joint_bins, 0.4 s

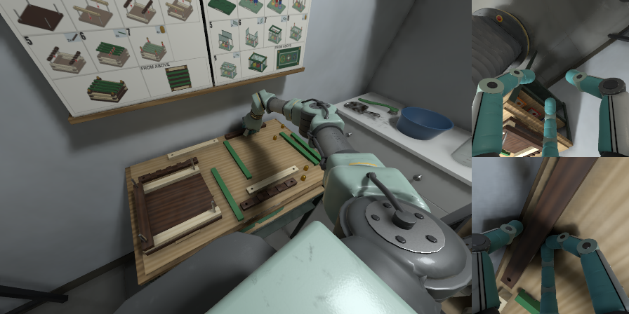R joints 76 49 -89 49 -111 66 -11, 651 -512 151, 34 -4 -94, -93 10 -35, 25, tips 0 -50 147, 6 -1 141, -6 -2 141. L joints 122 88 -116 134 133 -114 -23, 301 402 297, 0 0 -100, 29 96 0, 49, tips 0 33 147, 28 -17 146, -28 -16 147. Torso joints 429. Base. Head -34 46. Camera 92 -46 715, 57 -40 -72, -57 -82 0

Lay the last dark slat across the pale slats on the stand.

128 128 128 127 128 128 127 30 128 134 131 128 128 128 128 128 128 128 128 128 128 128 128 128 88 128 128 128 128 128 128 128 128 128 128 128 128 128 128 128
